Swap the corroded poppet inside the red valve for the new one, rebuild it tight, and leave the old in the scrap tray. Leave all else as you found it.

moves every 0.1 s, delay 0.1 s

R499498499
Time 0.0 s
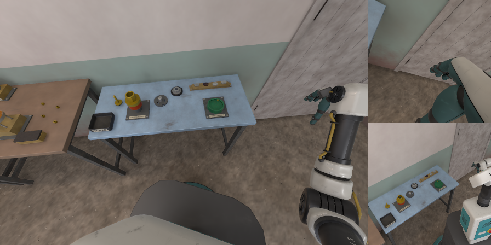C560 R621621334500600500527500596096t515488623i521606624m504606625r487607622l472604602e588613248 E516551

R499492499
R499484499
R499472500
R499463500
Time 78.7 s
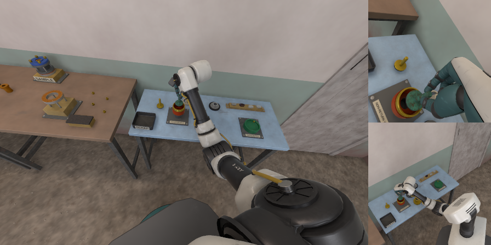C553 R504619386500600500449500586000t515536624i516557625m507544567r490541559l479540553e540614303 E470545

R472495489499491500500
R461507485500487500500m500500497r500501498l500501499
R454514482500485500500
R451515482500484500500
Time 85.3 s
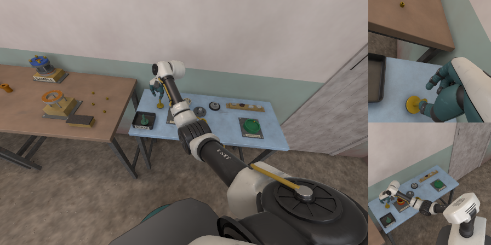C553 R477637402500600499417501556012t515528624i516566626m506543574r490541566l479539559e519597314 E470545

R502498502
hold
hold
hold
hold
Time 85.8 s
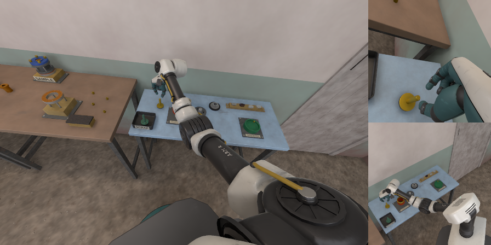C553 R477637403500600500418500557012t515528624i516566626m506543574r490541566l479539559e519597315 E470545

hold
R499499498
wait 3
R500503498
R501510498
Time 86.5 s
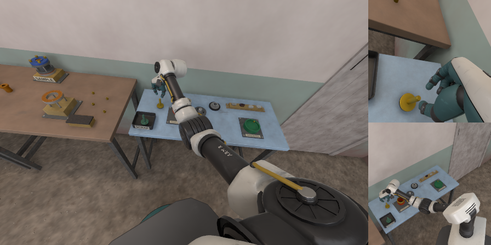C553 R477637403500600500418500557012t515528624i516566626m506543574r490541566l479539559e519597315 E470545

R501517497
R500518498
R500515498
R500511499
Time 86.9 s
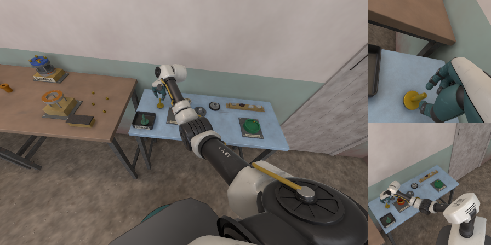C553 R477645402500600499418500557012t515528624i516566626m506543574r490541566l479539559e519598314 E470545

R500505498
hold
R500498498
hold
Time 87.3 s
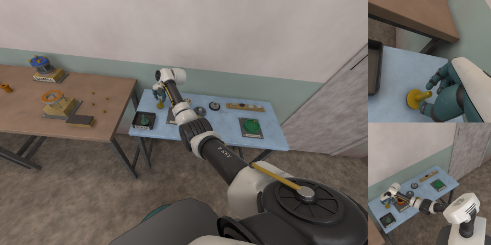C553 R477647402500600500418500557012t515528624i516566626m506543574r490541566l479539559e519598314 E470545

Rt500504500i500494500
R500498499
Rt500504500i500493499
Rt500504500i501493499
Ri501494500
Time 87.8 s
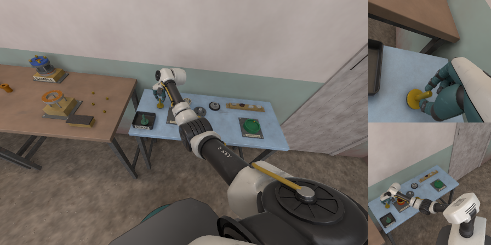C553 R477647403500600500418500557004t515532624i516559625m506543574r490541566l479539559e519598314 E470545

Rt500504500
Rt500502499i500497499
Rt501508497i501492496m500500498r500500498l500500498
Rt501514495i502487494m500500497r500500497
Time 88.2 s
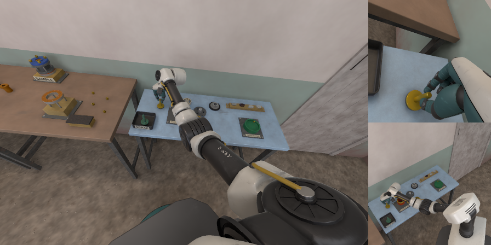C553 R477647403500600500418500557002t515533624i516557626m506543574r490541566l479539559e519598314 E470545

Rt501515495i502487494m500500497l501500497
R500496498i502487495m500500497r500500497
R500489498t502515495m500500497r500500497l501501498
R500480499i502486495m500500497l500500498
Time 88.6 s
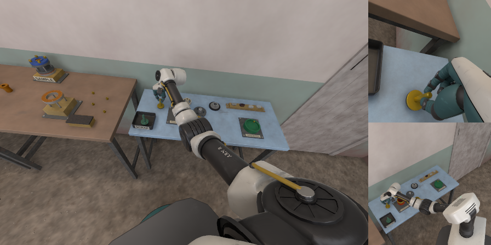C553 R477647402500600500418500557000t515534624i516556625m506544570r491541562l479540556e519598314 E470545

R500468499t502515495m500500497r499500497l500500498
R502460497i503485494m500500497l500500498
R507458494m500500497r500501497l500501498
R514461490m500500497l500501498
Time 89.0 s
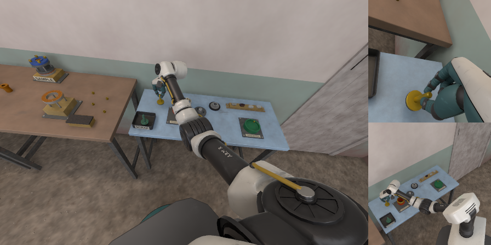C553 R478634402500600500418500557000t515534624i517556625m506544567r490540559l479540553e521598314 E470545

R525467485
R534474480m500501498r500501498l500501499
R539483476
R540489475
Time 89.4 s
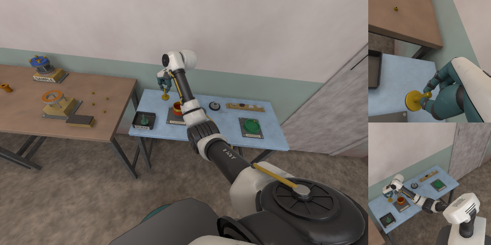C553 R490622396500600500418500557001t515534624i517555625m506545564r490542557l478541552e532605312 E470545

R537493477
R530495481
R519500488
R510504493
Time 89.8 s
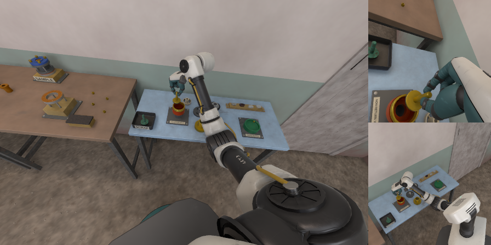C553 R504620387500600500418500557001t515534624i517555625m506545563r490542556l478542551e547609309 E470545

hold
Rt503516495m500500499r499501499l500500499
hold
hold
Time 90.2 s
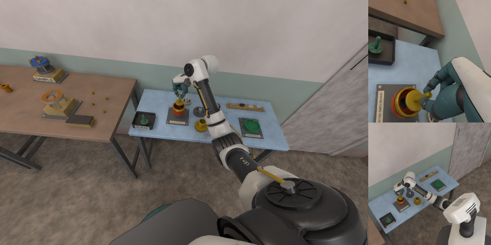C553 R505622387500600500418500557001t515535624i517555625m506545563r490543556l478542551e549610308 E470545

R499504499
R499511500
R499517500
R499517500
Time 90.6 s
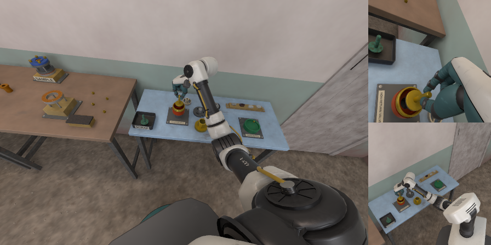C553 R505626387500600500418500557001t515535624i517556625m506545563r490543555l478542550e549611307 E470545

R499516499
R499512498
R499505498
hold
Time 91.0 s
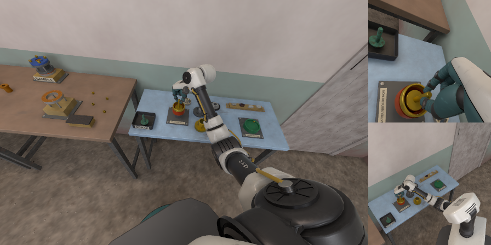C553 R505632387500600500418500557001t515535624i517556625m506545563r490543555l478542550e549613305 E470545

hold
R500498499
R499500499t504515495
R499502499
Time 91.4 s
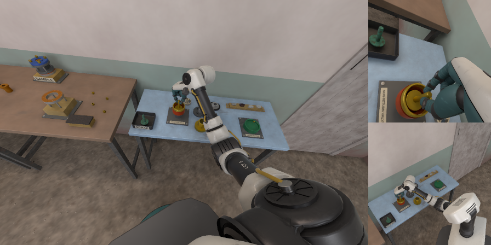C553 R505633387500600500418500557001t516535624i517556625m506545563r490543555l478542550e548613305 E470545

R499503499
R500503499
R500502499
R500502499
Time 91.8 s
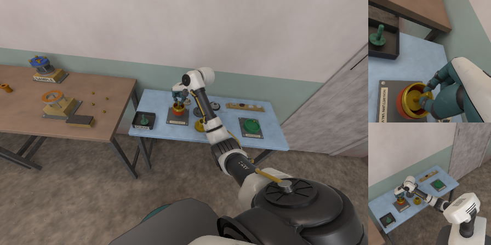C553 R504635387500600500418500557001t517534624i517555625m506545563r490543555l478542550e548613304 E470545

R500503498
R500503498
R500503499
R500505499
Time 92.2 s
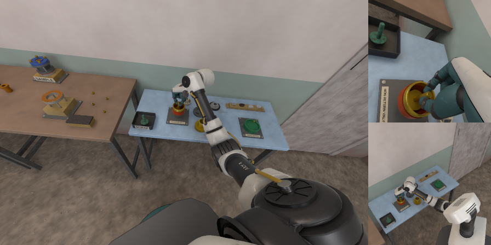C553 R504636387500600500418500557001t517534624i517555625m506545563r490543555l478542550e548614304 E470545

R500498499
hold
hold
hold
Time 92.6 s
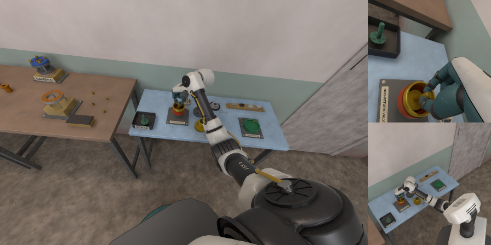C553 R505636387500600500418500557001t518534624i517555625m506545563r490543555l478542550e548613304 E470545

hold
Rt501516494
Rt501510497i501491497
Rt500502499i500498499
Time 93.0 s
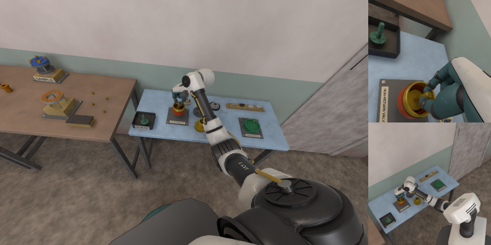C553 R505636387500600500418500557001t517534624i517555625m506545563r490543555l478542550e548614304 E470545

Rt500498500i500501500
R499499499t500496500i500503500
Rt500494500i499507500m500500501r500500501l500500501
Rt499494500i498509500m500499505r500499504l500499504
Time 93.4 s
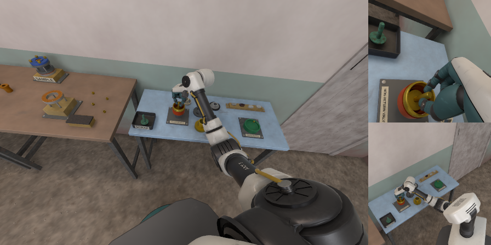C553 R504636387500600500418500557007t517530624i517559625m506545563r490543556l478542551e548614304 E470545

Rt498498500i498506500m500499504r501497505l501497504
Rm500499507r500498506l501499504
Rm500500504r500500504
Rm500501504r500500504l500500502
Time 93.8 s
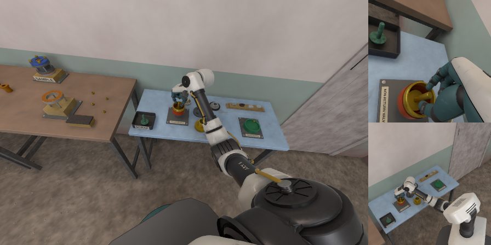C553 R504636387500600500418500557012t515528624i515565625m506543570r490540562l478540556e548614304 E470545

Rm500500502r500500502l500500502
Rm500500502r500500502
Rm500500502r500500502l500500502
R500495499t500494500i500506500m500500502
R500488499
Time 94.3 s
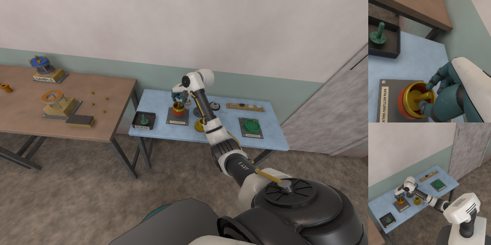C553 R504636387500600500418500557012t515528624i515566625m507544573r490540565l478540558e548614304 E470545

R500481499m500500501l501500501
R501477501500501500500
R503479506500503500500l501499501
R506491513500506500500
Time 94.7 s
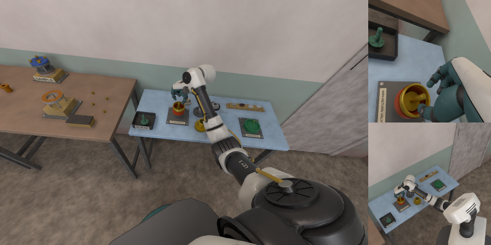C553 R505629388500600500418500558021t515522624i515571625m507544574r490540566l479540559e548611307 E470545

R510504521500509500500
R514514529500513500500
R516519534501516500500
R518522537501517500500
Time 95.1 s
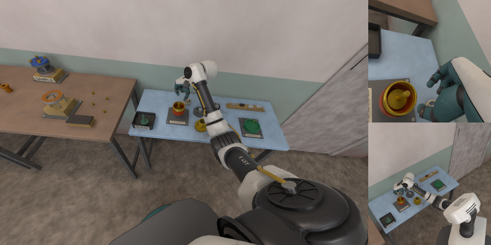C553 R510632398500600499428500570021t515522624i515571625m507544574r490540566l479539560e546608310 E470545

R517522537501516500500
R516520533501515499500
R512518526501512499500
R507516516501507499500
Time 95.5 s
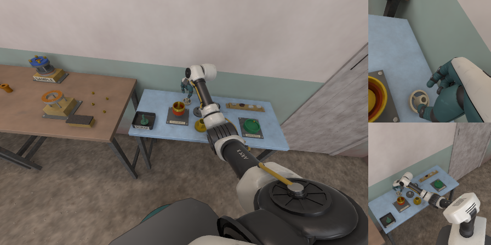C553 R517642413500600499445501584021t515522624i515571625m507544574r490540566l479539560e541601316 E470545

R503512507501504500500
R501506501
hold
hold
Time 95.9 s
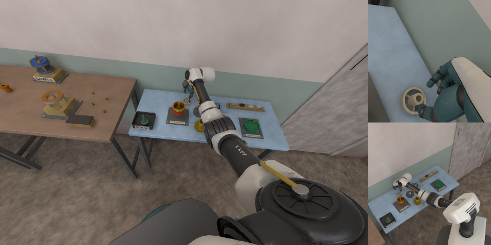C553 R518647417500600499450500586021t515522624i515571625m507544574r490540566l479539560e540599317 E470545

hold
R499506498
R500514497
R500519497
